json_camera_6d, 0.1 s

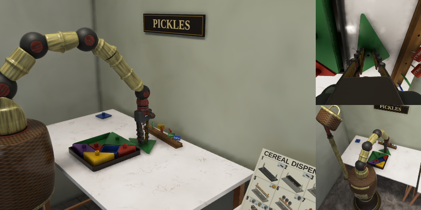R -80 197 1735, 1 95 31, 72 -22 65, 28. Base. Camera 757, -1 -95 -31
{"arm": {"position": [-0.080, 0.197, 1.735], "rotation": [-0.691, -0.219, 0.689, 0.723, -0.224, 0.654], "gripper": 0.028}, "base": [0.000, 0.000, 0.000]}

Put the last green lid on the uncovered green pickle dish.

{"arm": {"position": [-0.080, 0.197, 1.734], "rotation": [-0.691, -0.220, 0.689, 0.723, -0.222, 0.654], "gripper": 0.000}, "base": [0.000, 0.000, 0.000]}
